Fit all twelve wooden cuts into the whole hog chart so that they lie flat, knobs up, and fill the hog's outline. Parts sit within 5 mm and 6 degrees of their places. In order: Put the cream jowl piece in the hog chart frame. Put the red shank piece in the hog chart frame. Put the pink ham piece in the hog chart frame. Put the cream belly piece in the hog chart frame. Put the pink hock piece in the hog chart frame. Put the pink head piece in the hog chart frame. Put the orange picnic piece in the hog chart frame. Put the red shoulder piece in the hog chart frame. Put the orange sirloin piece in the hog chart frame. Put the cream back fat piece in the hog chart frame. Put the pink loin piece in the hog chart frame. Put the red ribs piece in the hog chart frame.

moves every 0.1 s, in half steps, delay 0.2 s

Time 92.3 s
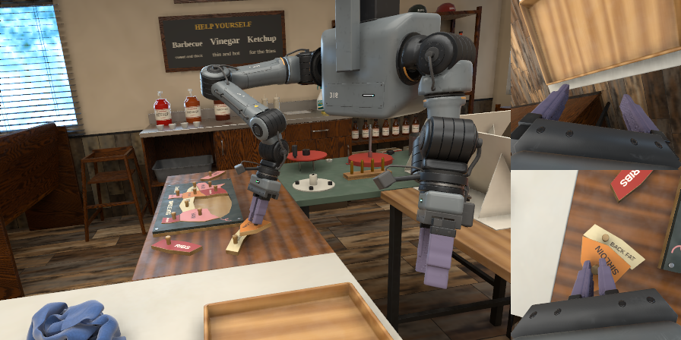C515 R490604489468593480446500584015e466504548 L562583370478593470529535589094e609581453

R456500586500472500500e498492657
R456500586500472498500e515506671
R456500586500470500500e536520675
R456502587500468500500e554518663
R456502587500470500500e562508644
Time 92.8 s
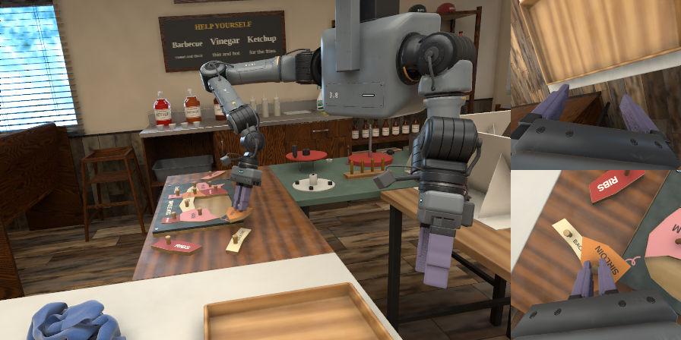C515 R478603514475593472425500566015e463500590 L562582370478593470529535589094e609581453

R454500585500470500500
R456502584500470500500
R459506580500472502500
R466518565500478502500
R477528544500484500500
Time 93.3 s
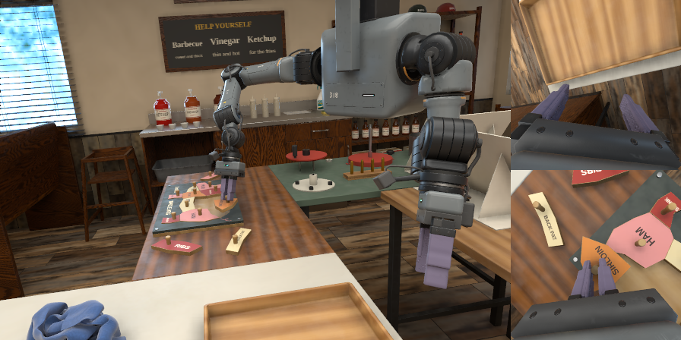C515 R467604538485593466409500542015e480502627 L562583370478593470529535589094e609581453

R490528521
R497522506
R500512500
R500506500
hold
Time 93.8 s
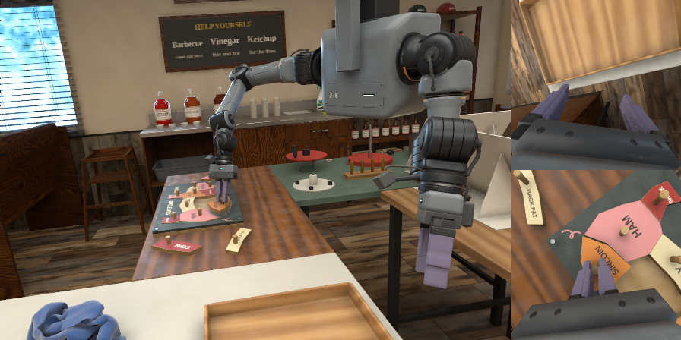C515 R461610548489593464405500530015e486503634 L562583370478593470529535589094e609581453

hold
hold
R500502500
R498506500
R498512500
R500516500
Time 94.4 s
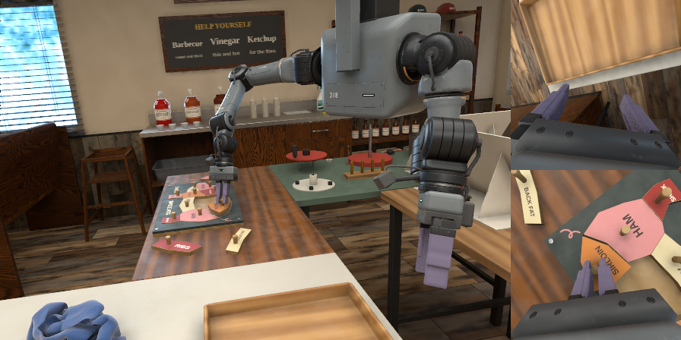C515 R461611548488593464405500530015e486504633 L562583370478593470529535589094e609581453

R502514496
R501510492
R501506492
R501504492
hold
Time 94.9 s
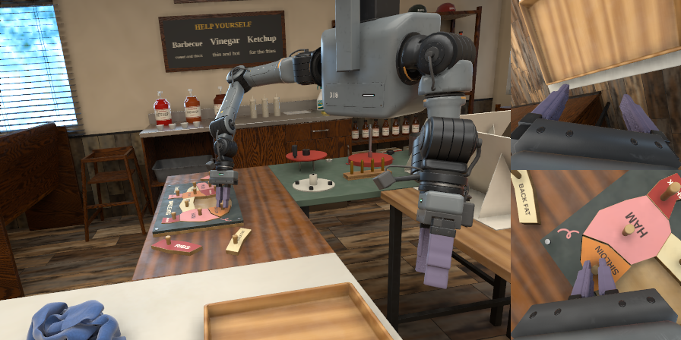C515 R461615547488593464405500530015e484505631 L562583370479593470529535589094e609581453

hold
hold
R500502500500500500518
hold
hold
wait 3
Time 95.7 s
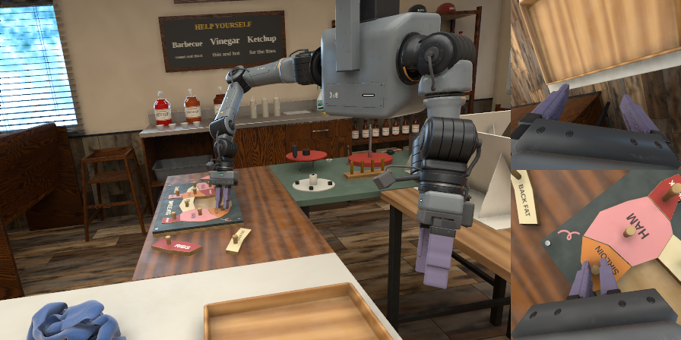C515 R461615546488593464405500530018e483505630 L562583370478593470529535589094e609581453

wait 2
R500478500500496500500
R503456494500490500500
R508450465500482500500
R518456432500476500500
R525474408502470500500
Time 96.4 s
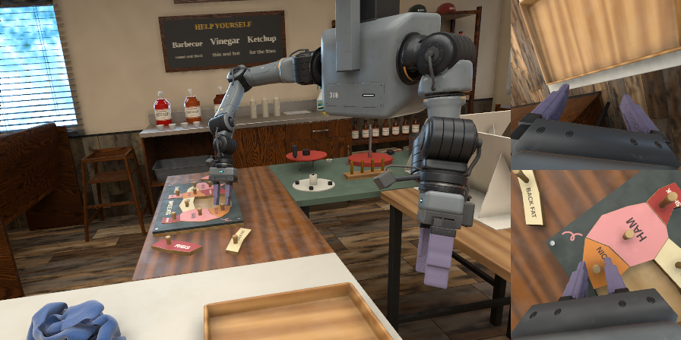C515 R462610546490593464404500527033e484504632 L562583370478593470529535589094e609581453

R528492401502468500500
R528498399500468500500
R528500399500468500500
R528500399500468498500e458498396
R528500401500470498500e466498393
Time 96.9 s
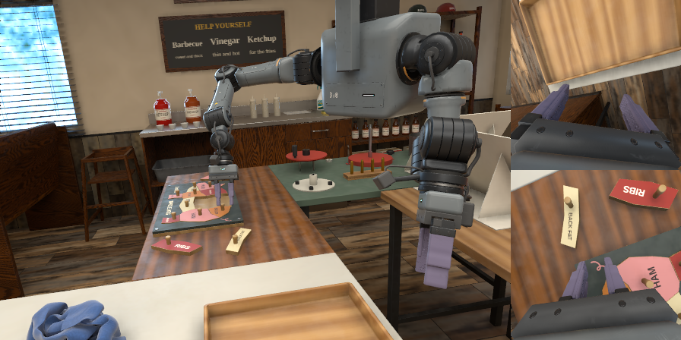C515 R468604522500593463400499499033e471503613 L562583370479593470529535589094e609581453

R526500400500470500500e474498392
R527506404500470500500
R523514420498474500500
R517522440498480500500
R508524467500486500500
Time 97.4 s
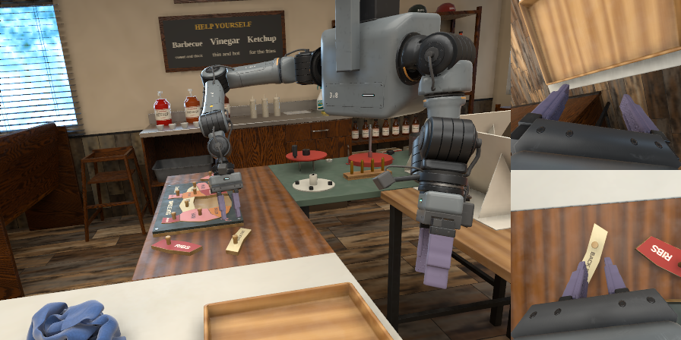C515 R475605494511593465405500469033e462504583 L562583370479593470529535589094e609581453

R503522488500492500500
R500514500
R500506500
hold
hold
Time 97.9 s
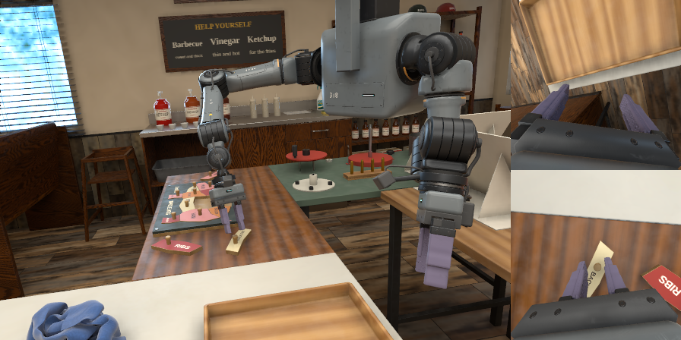C515 R477610485516593466409500458033e462507573 L562583370479593470529535589094e609581453

hold
hold
R500514502
R500530502
R500534500
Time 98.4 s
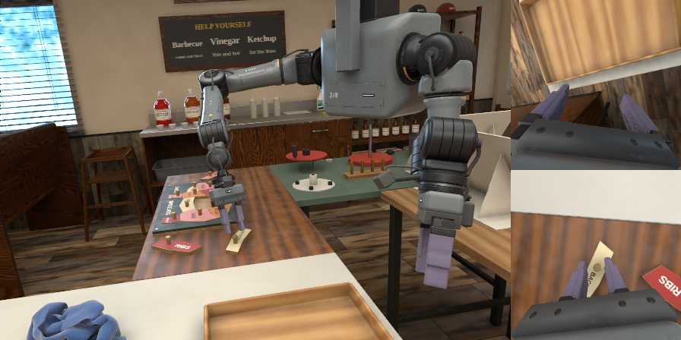C515 R477611485516593466409500459033e462507573 L562583370478593470529535589094e609581453

R500528500500500500468
R500516500
R502508500
hold
hold
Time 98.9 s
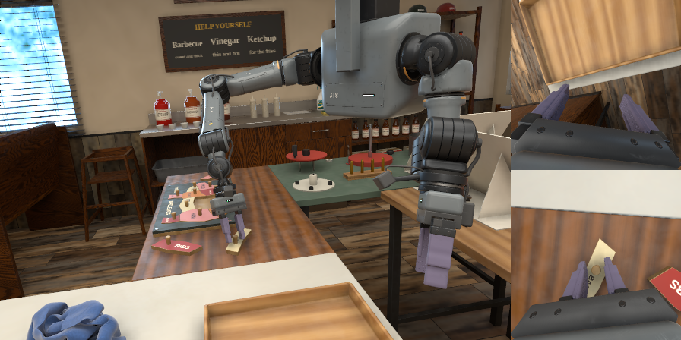C515 R477618485516593466409500459024e463512571 L562583370478593470529535589094e609581453

hold
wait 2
R500478502
R497456506500504500500
R494440517500514500500
R493436529500524500500
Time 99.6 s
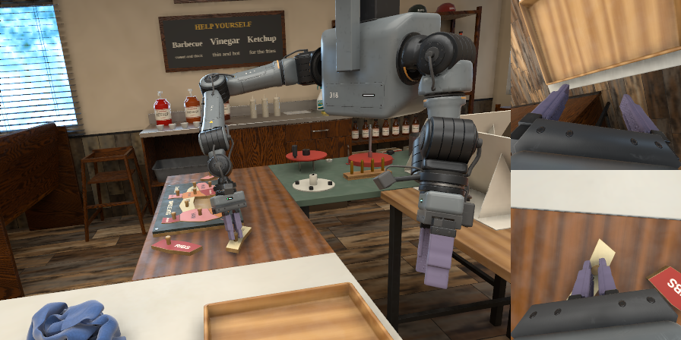C515 R477616485516593466409500459014e463511572 L562583370479593470529535589094e609581453

R491452539500532500500
R493474543500536500500
R493488543500536500500e504488551
R491494545500536500500e507490545
R489496545500536500500e509498547
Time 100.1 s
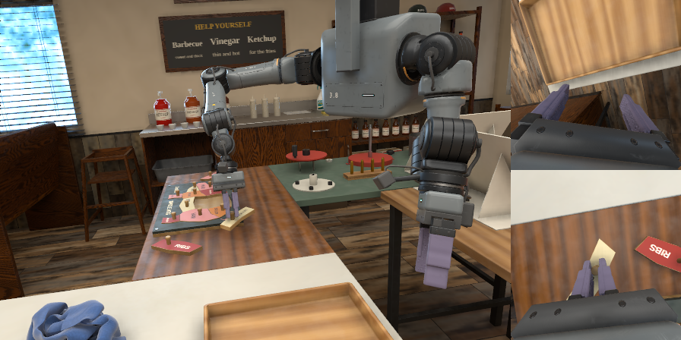C515 R475602495505593463401500486014e463505586 L562583370478593470529535589094e609581453

R489500545500536500500e511504542
R491502545502536498500e510504539
R491500543500536500500
R491500543500534500500
R493500545500534500500
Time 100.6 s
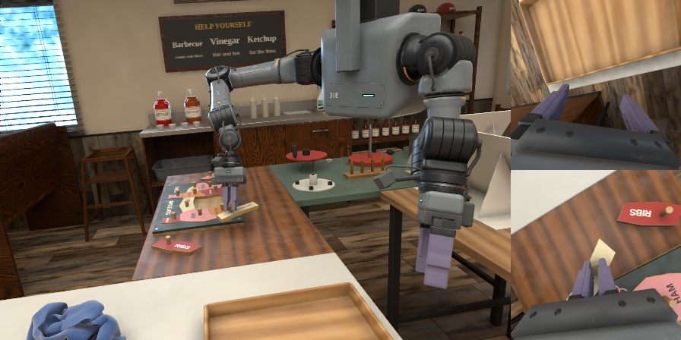C515 R473602508492593463402500521014e465504598 L562583370478593470529535589094e609581453

R491500545502536500500
R491502545502536500500
R491500545500536500500
R491500547500536500500
R491500547500536500500
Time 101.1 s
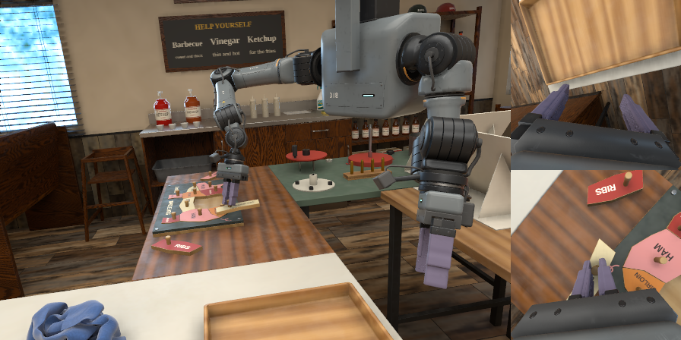C515 R470602520480593468415500553014e469505608 L562583370478593470529535589094e609581453

R489500545500536500500
R491500543500536500500
R491500545502536500500
R491500545502536500500
R491500545500536500500e509494513
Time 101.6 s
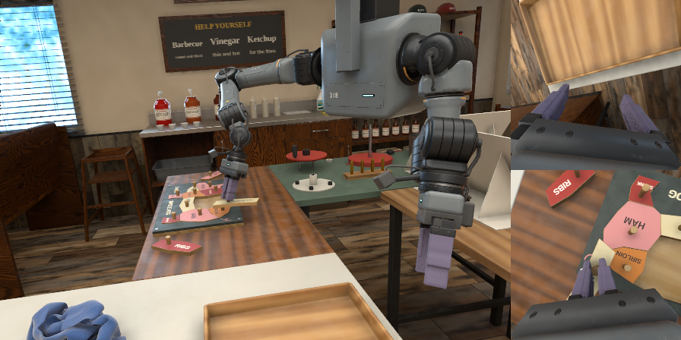C515 R468602533471593477439500579014e473505616 L562583370478593470529535589094e609581453

R491500545500536500500e507492511
R491500547500536500500
R491502547500536500500
R491500547502536500500
R493500545502536500500
